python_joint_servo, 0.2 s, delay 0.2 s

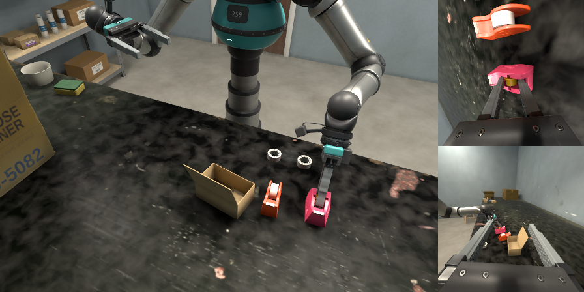R joints 9 33 12 121 -70 73 -42, 366 -103 329, 28 96 -7, 96 -28 -5, 80. L joints -8 45 4 110 -143 71 -72, 399 364 38, 49 5 -87, -87 -9 -49, 30. Torso joints 259. Camera 919 347 623, -67 -33 -66, -43 90 -1
right.servo_j([0.154, 0.573, 0.203, 2.113, -1.230, 1.273, -0.742])
right.gripper.move(0.080)
left.servo_j([-0.139, 0.784, 0.070, 1.920, -2.496, 1.235, -1.254])
left.gripper.move(0.030)
torso.move(0.259)

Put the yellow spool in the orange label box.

left.servo_j([-0.141, 0.788, 0.071, 1.918, -2.489, 1.231, -1.263])
left.gripper.move(0.000)
